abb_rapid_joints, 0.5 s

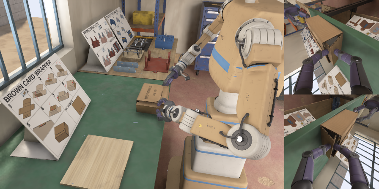R joints 16 54 -69 116 1 -9 16, 329 -111 57, 50 75 -43, -7 53 84, 4, tips 0 -10 144, 0 11 145. L joints 1 46 -41 114 -20 -8 12, 331 111 56, 46 -77 -44, 7 53 -85, 12, tips 0 14 145, 0 -15 146. Torso joints 536. Base. Camera 259 987 664, 15 -84 -52, -98 -19 2
T_ROB_R: MoveAbsJ [16.2,54.2,-68.6,116.0,0.9,-9.3,16.2], vmax, fine, tool0;
T_ROB_R: g_MoveTo 4.1;
T_ROB_R: Set_thumb [0.0,-10.1,143.9];
T_ROB_R: Set_index [0.0,10.6,144.9];
T_ROB_L: MoveAbsJ [0.9,46.4,-40.8,114.3,-20.1,-8.0,11.7], vmax, fine, tool0;
T_ROB_L: g_MoveTo 12.3;
T_ROB_L: Set_thumb [0.0,13.7,145.4];
T_ROB_L: Set_index [0.0,-15.2,146.0];
Set_torso [536.3];
Set_base [0.0,0.0,0.0];

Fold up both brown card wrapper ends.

T_ROB_R: MoveAbsJ [16.1,53.9,-68.7,115.8,0.7,-9.2,16.1], vmax, fine, tool0;
T_ROB_R: g_MoveTo 10.8;
T_ROB_R: Set_thumb [0.0,-14.1,145.1];
T_ROB_R: Set_index [0.0,13.8,145.6];
T_ROB_L: MoveAbsJ [0.8,46.3,-41.0,114.2,-20.2,-8.0,11.6], vmax, fine, tool0;
T_ROB_L: g_MoveTo 0.0;
T_ROB_L: Set_thumb [0.0,12.0,144.9];
T_ROB_L: Set_index [0.0,-10.1,144.2];
